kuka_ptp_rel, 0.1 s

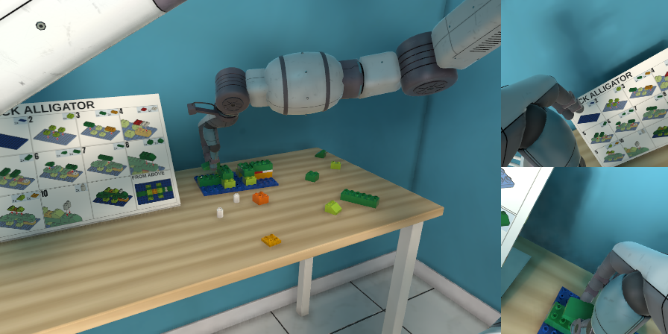R joints 62 20 -77 81 18 -73 78, 760 12 818, 3 0 -100, 98 -19 3, 13, tips 22 35 153, 23 81 154, 9 56 78. L joints 33 53 -3 112 50 -89 20, 637 451 1132, 0 0 -100, -100 0 0, 119, tips 21 14 152, 30 -130 154, 6 -130 154. Torso joints 561. Base. Camera -151 461 1199, 78 -50 -37, -53 -85 1

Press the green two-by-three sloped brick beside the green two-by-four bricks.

R: PTP_REL {A1 -0.06, A2 0.04, A3 -0.02, A4 -0.02, A5 -0.04, A6 0.09, A7 0.02}
R: GRIP(0.0)
